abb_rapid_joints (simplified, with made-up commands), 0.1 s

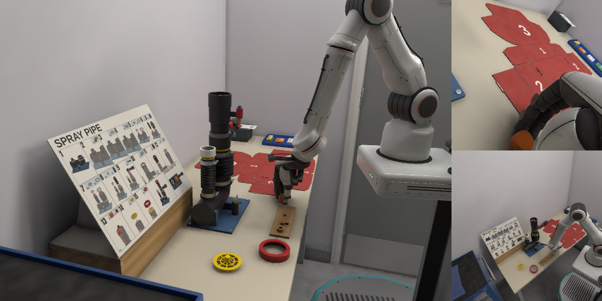R joints -24 31 133 -78 51 144, 453 16 23, 1 -4 -100, 26 -96 4, 21, tips 21 44 176, 34 86 178, 9 88 178, -14 57 90, -30 56 81. Torso joints 568. Base. Camera 526 1194 586, 11 -94 -32, -99 -12 1
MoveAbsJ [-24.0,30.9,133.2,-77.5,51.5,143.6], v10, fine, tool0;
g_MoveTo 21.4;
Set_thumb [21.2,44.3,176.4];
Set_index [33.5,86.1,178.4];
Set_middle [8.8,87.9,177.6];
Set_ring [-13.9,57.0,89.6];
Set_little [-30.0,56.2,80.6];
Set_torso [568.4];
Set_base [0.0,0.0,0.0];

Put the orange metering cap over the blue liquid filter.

g_MoveTo 6.5;
Set_thumb [24.2,69.0,168.2];
Set_index [31.5,72.3,173.2];
Set_middle [8.6,76.9,172.6];
Set_ring [-13.9,57.5,85.5];
Set_little [-29.0,56.8,78.3];
Set_base [0.0,-0.1,0.0];
